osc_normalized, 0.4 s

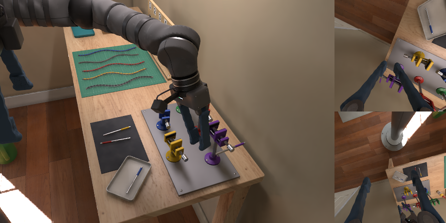R 327 -94 364, 0 0 -100, -14 99 0, 124. L 691 -12 164, 25 -22 -94, -43 84 -31, 22. Camera 540 -472 677, 10 74 -66, 99 -10 4

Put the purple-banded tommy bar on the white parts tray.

[0.000, 0.000, 0.000, 0.000, 0.000, 0.000, -1.00, 0.202, -0.030, -0.151, -0.037, -0.027, -0.082, 0.65]
